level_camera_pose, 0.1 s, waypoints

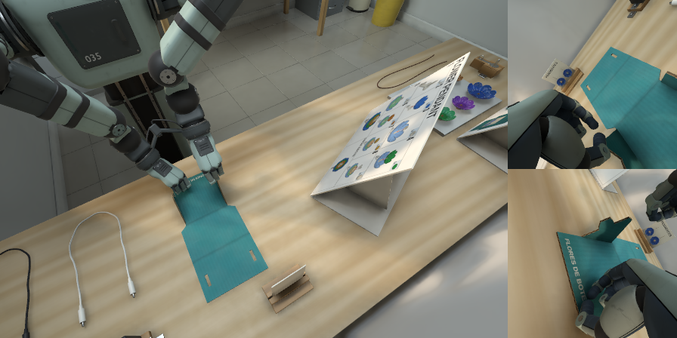R -244 608 365, 1 100 -1, 88 -2 -48, 0, tips 14 31 90, 15 48 92, 6 36 62, -8 34 56. L -136 514 336, 0 100 1, -47 -1 88, 1, tips 14 -29 93, 15 -51 96, 5 -35 64, -9 -33 56. Base. Camera 608, -4 82 57, 100 5 0
R439652341501600499588498452000t500500500i500500500m500500500r500500500 L466628334500600501453499588001t500500500i500500500m500500500r500500500 B500500500

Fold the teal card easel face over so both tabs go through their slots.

R439654341501600500588499452004t501500501i497511507 L466629334500600501453499588056t499532512i501466509m498466539r498476543 B500499500
